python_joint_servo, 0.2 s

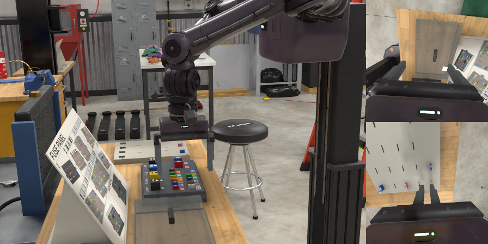R joints 56 77 -94 102 -54 -14 118, 346 -394 43, 0 0 -100, -12 -99 0, 14. L joints 102 55 -124 97 -65 4 35, 475 314 164, 0 0 -100, 99 -12 0, 110. Torso joints 939. Base. Camera 697 1354 565, -20 -94 -26, -98 22 -3
right.servo_j([0.985, 1.349, -1.649, 1.787, -0.949, -0.252, 2.051])
right.gripper.move(0.014)
left.servo_j([1.781, 0.953, -2.168, 1.698, -1.134, 0.066, 0.607])
left.gripper.move(0.110)
torso.move(0.939)
base.move(0.000, 0.000, 0.000)

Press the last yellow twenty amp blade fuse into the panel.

right.servo_j([0.969, 1.357, -1.653, 1.752, -0.922, -0.234, 2.011])
left.servo_j([1.780, 0.952, -2.168, 1.695, -1.134, 0.066, 0.606])
